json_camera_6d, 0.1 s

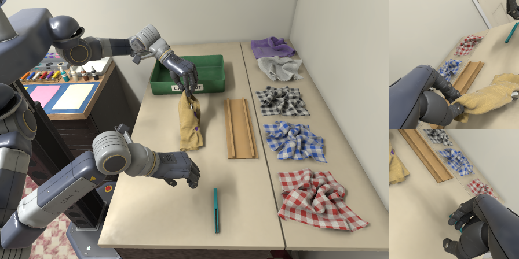R -38 137 659, 15 69 71, 91 -37 17, 24, tips 15 27 125, 21 66 126, 4 66 126, -12 67 122, -28 69 109. L -23 -134 868, 31 80 52, -73 -14 66, 0, tips 16 -36 125, 22 -51 126, 8 -50 125, -13 -47 122, -27 -49 109. Base. Camera 641, -7 -72 -70
{"right": {"position": [-0.038, 0.137, 0.659], "rotation": [-0.381, -0.626, 0.681, 0.913, -0.370, 0.171], "gripper": 0.024, "thumb": [0.015, 0.027, 0.125], "index": [0.021, 0.066, 0.126], "middle": [0.004, 0.066, 0.126], "ring": [-0.012, 0.067, 0.122], "little": [-0.028, 0.069, 0.109]}, "left": {"position": [-0.023, -0.134, 0.868], "rotation": [-0.602, 0.588, -0.540, -0.734, -0.142, 0.664], "gripper": 0.000, "thumb": [0.016, -0.036, 0.125], "index": [0.022, -0.051, 0.126], "middle": [0.008, -0.050, 0.125], "ring": [-0.013, -0.047, 0.122], "little": [-0.027, -0.049, 0.109]}, "base": [0.000, 0.000, 0.000]}

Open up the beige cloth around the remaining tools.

{"right": {"position": [-0.038, 0.137, 0.659], "rotation": [-0.381, -0.626, 0.680, 0.913, -0.370, 0.171], "gripper": 0.024, "thumb": [0.016, 0.027, 0.125], "index": [0.021, 0.066, 0.126], "middle": [0.004, 0.066, 0.126], "ring": [-0.012, 0.067, 0.122], "little": [-0.027, 0.069, 0.109]}, "left": {"position": [-0.024, -0.137, 0.863], "rotation": [-0.606, 0.584, -0.540, -0.727, -0.131, 0.674], "gripper": 0.000, "thumb": [0.021, -0.075, 0.103], "index": [0.018, -0.027, 0.114], "middle": [0.005, -0.039, 0.119], "ring": [-0.013, -0.047, 0.122], "little": [-0.027, -0.049, 0.109]}, "base": [0.000, 0.000, 0.000]}
